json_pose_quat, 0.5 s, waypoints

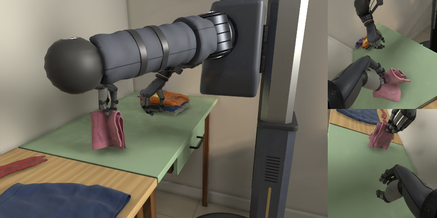R 350 -32 882, -7 -8 -99, 65 76 -10, 26, tips 15 26 124, 21 67 125, 5 67 125, -12 68 121, -27 70 109. L 416 192 944, 0 0 -100, 9 100 0, 3, tips 15 -36 124, 21 -54 125, 7 -55 126, -13 -47 122, -28 -49 109. Base. Camera -75 823 1201, 39 -87 -31, -92 -40 -4
{"right": {"position": [0.350, -0.032, 0.882], "rotation": [0.019, -0.346, -0.937, 0.048], "gripper": 0.026, "thumb": [0.015, 0.026, 0.124], "index": [0.021, 0.067, 0.125], "middle": [0.005, 0.067, 0.125], "ring": [-0.012, 0.068, 0.121], "little": [-0.027, 0.070, 0.109]}, "left": {"position": [0.416, 0.192, 0.944], "rotation": [0.002, -0.044, -0.999, 0.000], "gripper": 0.003, "thumb": [0.015, -0.036, 0.124], "index": [0.021, -0.054, 0.125], "middle": [0.007, -0.055, 0.126], "ring": [-0.013, -0.047, 0.122], "little": [-0.028, -0.049, 0.109]}, "base": [0.000, 0.000, 0.000]}

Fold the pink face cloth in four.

{"right": {"gripper": 0.027, "thumb": [0.016, 0.026, 0.124], "middle": [0.005, 0.067, 0.126], "ring": [-0.013, 0.068, 0.121]}, "left": {"position": [0.416, 0.192, 0.953], "gripper": 0.000, "thumb": [0.021, -0.076, 0.101], "index": [0.019, -0.031, 0.113], "middle": [0.005, -0.041, 0.119], "ring": [-0.012, -0.047, 0.122], "little": [-0.027, -0.049, 0.109]}}
